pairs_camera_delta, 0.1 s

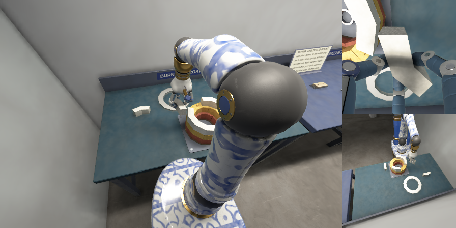R 41 -54 621, -3 63 78, -94 -27 19, 29, tips 0 -21 146, 23 13 147, -18 10 145. Base. Camera 654, 0 -62 -78

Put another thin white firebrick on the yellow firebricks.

position x=+50 y=-5 z=-5 rotation rx=+0.0 ry=+3.4 rz=+4.4 grip=-15 thumb thumb_x=+0 thumb_y=+12 thumb_z=-5 index index_x=-19 index_y=-11 index_z=-9 middle middle_x=+16 middle_y=-5 middle_z=-7 | base forward=+0 left=+0 turn_left=+0.0
